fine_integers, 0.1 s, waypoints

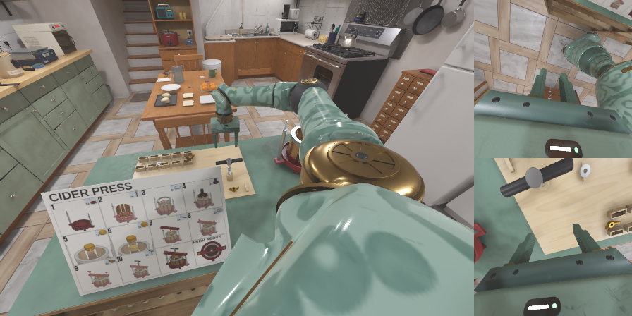R 448 -541 137, 0 1 -100, 78 63 1, 76. L 376 263 350, -1 0 -100, -66 -75 0, 26. Base. Head -58 42. Camera 92 -71 589, 40 -63 -67, -84 -54 0
44788,-54135,13734,-13502,-28272,-172,7590,37596,26259,35009,-29371,11084,98,2617,0,0,0,-10037,7355

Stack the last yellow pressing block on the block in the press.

49886,-46058,11881,-13603,-28281,-94,7590,37569,26268,34993,-29361,11110,49,2678,24,-13,4,-9984,7346
